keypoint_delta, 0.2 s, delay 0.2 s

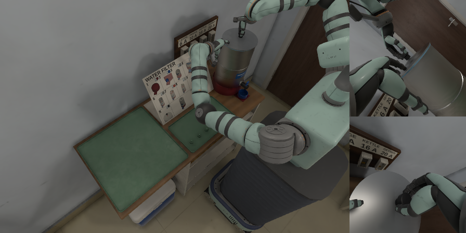R 339 678 966, 1 100 -1, 9 1 100, 28, tips 14 19 105, 18 59 106, 4 60 105. L 246 735 894, 41 82 40, -59 57 -57, 60, tips 12 11 103, 13 -88 103, 6 -36 62. Base. Camera 1870, 0 83 55, 100 0 0

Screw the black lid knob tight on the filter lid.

R501500499540500501461501501t499494500i500507500m500505500 L501501501509491508491509490t500500500i501513503m500500500 B500500500
